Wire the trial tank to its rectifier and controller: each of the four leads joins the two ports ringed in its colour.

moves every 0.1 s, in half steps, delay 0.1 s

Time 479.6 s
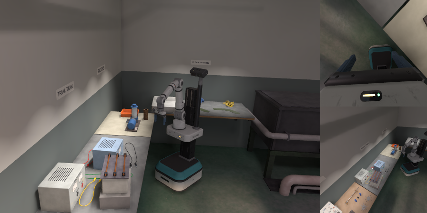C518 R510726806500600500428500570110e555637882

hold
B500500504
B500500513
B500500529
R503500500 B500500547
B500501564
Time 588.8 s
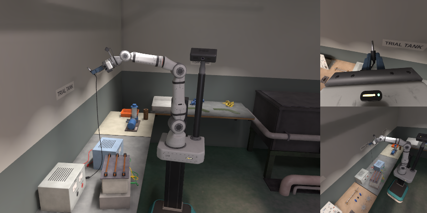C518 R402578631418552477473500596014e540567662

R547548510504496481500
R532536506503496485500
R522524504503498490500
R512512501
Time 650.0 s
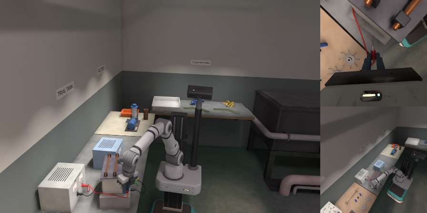C518 R464723537488599510568500573014e514651613

R501500498501502498500
hold
R500500500500500500500
hold
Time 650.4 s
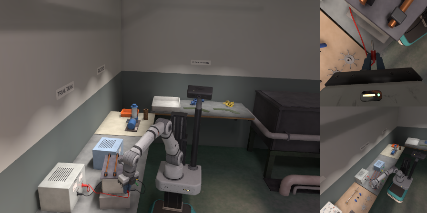C518 R464723537489599511569500573014e514651613

hold
R515504506502500501500
R531508515503500502500
R546510521504500505500
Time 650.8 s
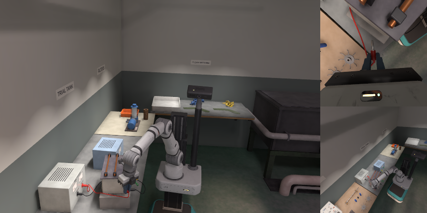C518 R466724538488599511569500573014e516650614

R547512524504500505500
R546514529505498504500
R542516531505496504500
R535518537505492504500
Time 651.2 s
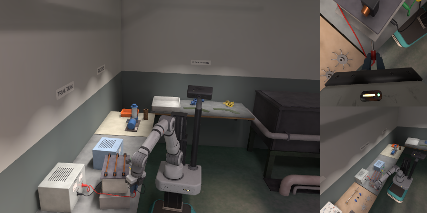C518 R475727543485598514568500573014e521646619

R527520542503490502500
R516520546503488502500
R510520547502486504500
R506520546502486501500
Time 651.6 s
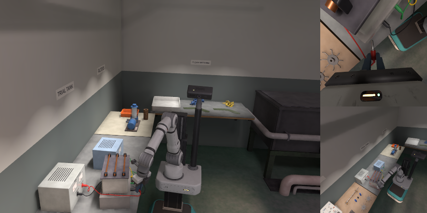C518 R480731553480597515561500579014e525643626

R504518545500486500500
R501518543500486500500
R501518543498486499500
R498518540500486497500
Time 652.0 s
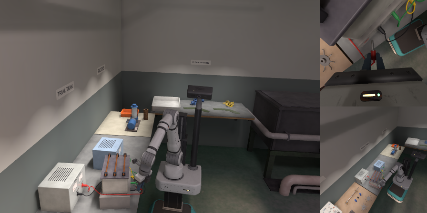C518 R481735561479597513554500584014e527640633

R497516538498486496500
R498514530498486496500
R497510525498490496500
R498506513
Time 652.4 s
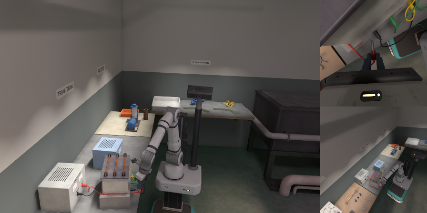C518 R480738568480598510546500589014e528638638

hold
hold
hold
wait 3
R499510494500486500500
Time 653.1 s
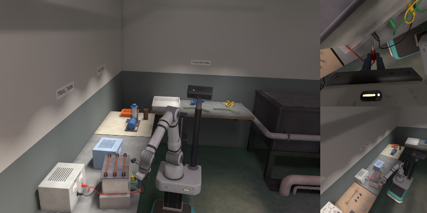C518 R480739569481598509545500589014e528638638

R501520488500472500500
R503530482500462500500
R503532480500460500500
R503534480500456500500
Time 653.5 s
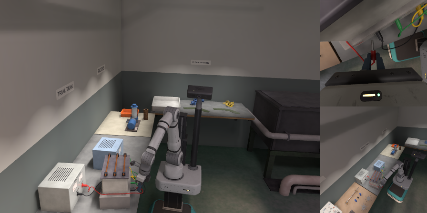C518 R480743566480598505527500596014e527639636

R503534480501456498500
R501532481500460500500
R497528483500464500500
R491520489500476500500
